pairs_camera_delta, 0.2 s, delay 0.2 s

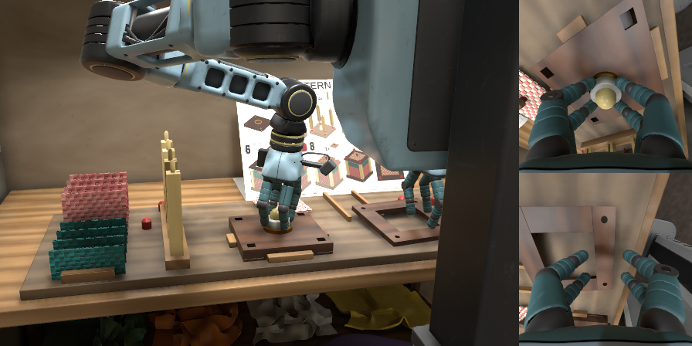R 316 74 969, -1 95 30, 33 29 -90, 46, tips 19 -31 131, 19 31 131, -19 31 131, -19 -31 131. L 34 81 963, -10 94 32, -31 28 -91, 24, tips 19 21 130, 19 -20 130, -19 -19 130, -19 21 130. Base. Camera 414, 0 -96 -28

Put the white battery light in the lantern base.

R: position x=+0 y=+0 z=+0 thumb thumb_x=+0 thumb_y=-1 thumb_z=+0 index index_x=+0 index_y=+0 index_z=+0 middle middle_x=+0 middle_y=+0 middle_z=+0 ring ring_x=+0 ring_y=+0 ring_z=+0 | L: position x=+0 y=+0 z=+0 grip=+11 thumb thumb_x=-1 thumb_y=+6 thumb_z=+0 index index_x=+0 index_y=-6 index_z=+0 middle middle_x=+0 middle_y=-6 middle_z=+0 ring ring_x=+0 ring_y=+6 ring_z=+0
